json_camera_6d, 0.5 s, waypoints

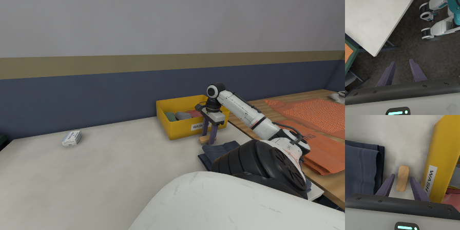R 185 120 677, 0 87 49, -31 -46 83, 57. L -398 333 -113, -10 79 60, 91 32 -28, 51. Base. Head -66 29. Camera 460, 0 -88 -48
{"right": {"position": [0.185, 0.120, 0.677], "rotation": [-0.950, 0.151, -0.275, -0.314, -0.463, 0.829], "gripper": 0.057}, "left": {"position": [-0.398, 0.333, -0.113], "rotation": [0.414, -0.521, 0.746, 0.905, 0.321, -0.277], "gripper": 0.051}, "base": [0.000, 0.000, 0.000], "head": [-1.150, 0.499]}

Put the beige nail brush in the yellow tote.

{"right": {"position": [0.185, 0.130, 0.683], "rotation": [-0.950, 0.152, -0.274, -0.314, -0.457, 0.832], "gripper": 0.051}, "left": {"position": [-0.398, 0.333, -0.113], "rotation": [0.414, -0.521, 0.746, 0.905, 0.321, -0.277], "gripper": 0.051}, "base": [0.000, 0.000, 0.000], "head": [-1.150, 0.499]}
